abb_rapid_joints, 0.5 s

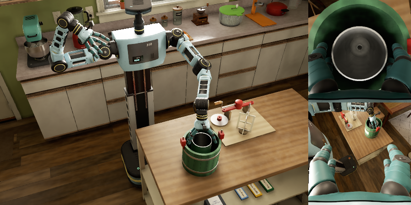R joints 24 84 47 119 -37 102 -92, 259 -265 648, 33 67 -67, 89 -46 -2, 112, tips 19 -66 131, 19 66 131, -19 66 131, -19 -66 131. L joints 66 20 -69 54 -121 65 -76, 671 150 186, 35 -10 -93, -30 -95 -1, 112, tips 18 73 127, 19 -73 128, -19 -71 128, -19 72 128. Torso joints 895. Base. Camera 1576 -401 1338, -73 23 -64, 32 95 -3
T_ROB_R: MoveAbsJ [23.6,83.5,46.7,119.4,-37.0,102.0,-92.1], vmax, fine, tool0;
T_ROB_R: g_MoveTo 111.7;
T_ROB_R: Set_thumb [18.6,-65.8,131.2];
T_ROB_R: Set_index [18.6,65.7,131.2];
T_ROB_R: Set_middle [-18.6,65.7,131.2];
T_ROB_R: Set_ring [-18.6,-65.7,131.2];
T_ROB_L: MoveAbsJ [65.7,20.3,-68.8,54.4,-121.1,65.2,-75.7], vmax, fine, tool0;
T_ROB_L: g_MoveTo 111.7;
T_ROB_L: Set_thumb [18.4,73.2,127.2];
T_ROB_L: Set_index [18.6,-73.1,127.6];
T_ROB_L: Set_middle [-18.6,-71.3,128.3];
T_ROB_L: Set_ring [-18.6,71.9,128.2];
Set_torso [895.2];
Set_base [0.0,0.0,0.0];

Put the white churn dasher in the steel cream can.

T_ROB_L: MoveAbsJ [70.2,22.6,-67.7,59.6,-119.3,71.8,-74.0], vmax, fine, tool0;
T_ROB_L: Set_thumb [18.3,71.0,127.8];
T_ROB_L: Set_index [18.6,-71.9,127.8];
T_ROB_L: Set_middle [-18.6,-71.5,128.0];
T_ROB_L: Set_ring [-18.6,70.9,128.4];
